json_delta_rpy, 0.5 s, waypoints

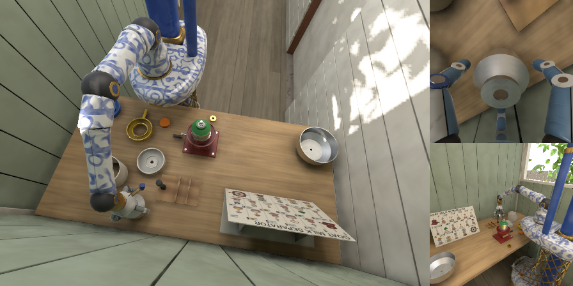R 668 40 61, -1 0 -100, 92 40 -1, 119, tips 0 -67 147, 58 34 147, -59 34 147. Base. Camera 693 341 942, -39 -1 -92, -16 98 6

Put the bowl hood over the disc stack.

{"arm": {"position": {"x": -0.1, "y": -0.1, "z": -6.7}, "rotation": {"roll": 0.0, "pitch": -0.2, "yaw": 0.0}, "grip": 0.75, "thumb": {"thumb_x": 0.0, "thumb_y": 9.5, "thumb_z": 0.0}, "index": {"index_x": -7.0, "index_y": -4.0, "index_z": 0.0}, "middle": {"middle_x": 7.0, "middle_y": -4.0, "middle_z": 0.0}}, "base": {"forward": 0.0, "left": -0.1, "turn_left": 0.0}}
